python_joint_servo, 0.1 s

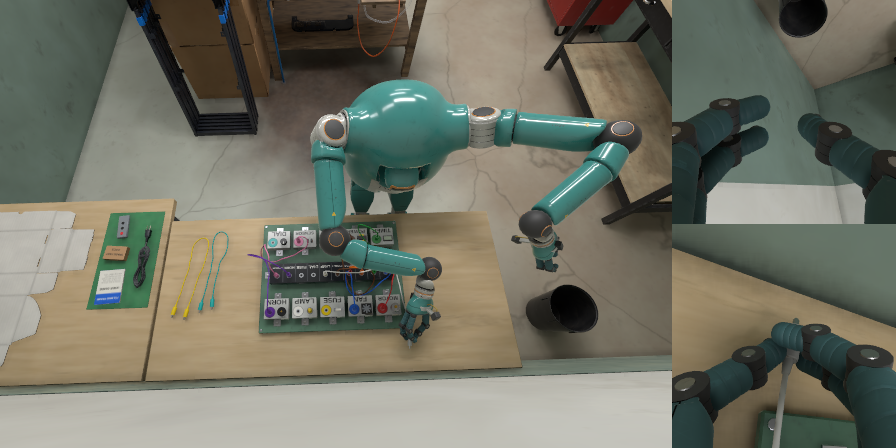R joints 93 23 -78 82 21 -87 155, 648 6 874, 79 -19 -58, 10 -89 44, 0, tips 0 -7 143, 12 0 144, -12 15 147. L joints 135 89 -115 124 75 -98 26, 448 421 1019, 19 61 -77, -87 46 15, 18, tips 0 18 145, 12 -17 146, -12 -18 147. Torso joints 436. Base. Camera 690 -234 1951, -38 1 -93, 3 100 -1
right.servo_j([1.621, 0.396, -1.355, 1.425, 0.374, -1.525, 2.710])
right.gripper.move(0.000)
right.move_thumb(0.000, -0.007, 0.143)
right.move_index(0.012, 0.000, 0.144)
right.move_middle(-0.012, 0.015, 0.147)
left.servo_j([2.359, 1.549, -2.009, 2.161, 1.314, -1.705, 0.450])
left.gripper.move(0.018)
left.move_thumb(0.000, 0.018, 0.145)
left.move_index(0.012, -0.017, 0.146)
left.move_middle(-0.012, -0.018, 0.147)
torso.move(0.436)
base.move(0.000, 0.000, 0.000)

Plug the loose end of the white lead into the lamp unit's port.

right.servo_j([1.622, 0.396, -1.354, 1.427, 0.376, -1.529, 2.709])
right.move_thumb(0.000, -0.003, 0.141)
right.move_index(0.012, -0.001, 0.143)
right.move_middle(-0.012, 0.003, 0.143)
left.servo_j([2.357, 1.548, -2.009, 2.160, 1.314, -1.704, 0.451])
left.gripper.move(0.019)
left.move_index(0.012, -0.017, 0.147)
